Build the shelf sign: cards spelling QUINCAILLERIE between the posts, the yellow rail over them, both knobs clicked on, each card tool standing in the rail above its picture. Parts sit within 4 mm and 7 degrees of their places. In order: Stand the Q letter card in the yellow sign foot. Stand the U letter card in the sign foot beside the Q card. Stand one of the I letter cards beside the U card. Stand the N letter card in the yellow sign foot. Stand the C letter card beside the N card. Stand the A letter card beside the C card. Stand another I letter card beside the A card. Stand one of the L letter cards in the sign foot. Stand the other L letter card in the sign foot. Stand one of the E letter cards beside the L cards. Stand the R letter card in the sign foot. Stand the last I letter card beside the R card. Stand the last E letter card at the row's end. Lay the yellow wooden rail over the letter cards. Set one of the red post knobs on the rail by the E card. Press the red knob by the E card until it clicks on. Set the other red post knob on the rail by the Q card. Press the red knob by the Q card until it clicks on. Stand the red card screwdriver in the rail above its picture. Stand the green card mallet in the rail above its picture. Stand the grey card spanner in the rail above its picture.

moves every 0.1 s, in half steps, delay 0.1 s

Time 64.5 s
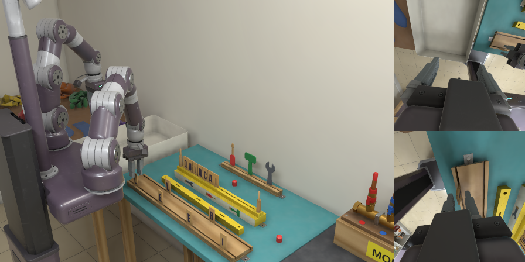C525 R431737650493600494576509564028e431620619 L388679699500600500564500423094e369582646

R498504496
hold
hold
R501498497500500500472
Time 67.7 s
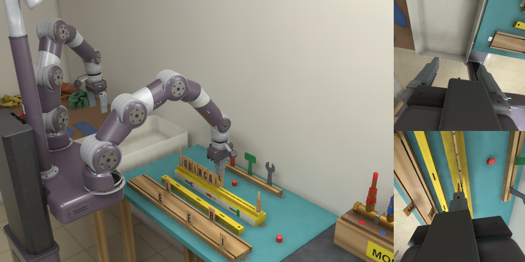C525 R519722625500599511576493564003e477616589 L389679699500600500564500423094e369582645

R500522504
R500512500
R499506498
R499502498
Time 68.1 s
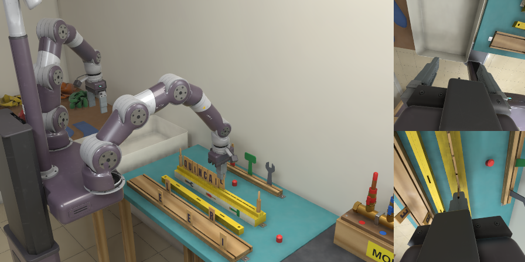C525 R519727626502599512576491564003e478620591 L389679699500600500564500423094e369582645

hold
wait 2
R499502498
R499508498
R499510498
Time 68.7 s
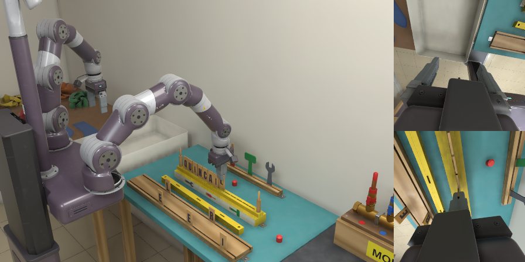C525 R519727626502599512576491564003e479620591 L389679699500600500564500423094e369582645

R497506499
R493504494
R489502490
R495504489501500502500
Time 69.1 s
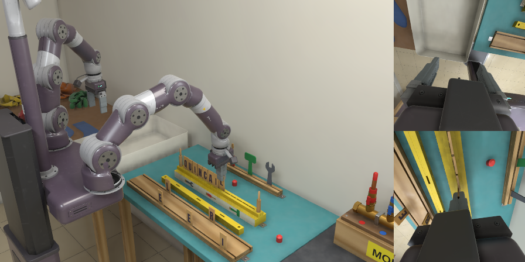C525 R519728626503599512576490564003e479621591 L388679699500600500564500423094e369582646

R504504494
R505504496496500502500
R504508498492500501500
R502514505484500503500
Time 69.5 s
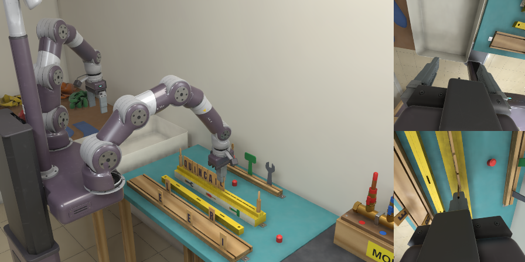C525 R519729625501599513576491564003e479621590 L388679699500600500564500423094e369582645

R500520511479500503500
R499516507486500502500
R499504503
hold
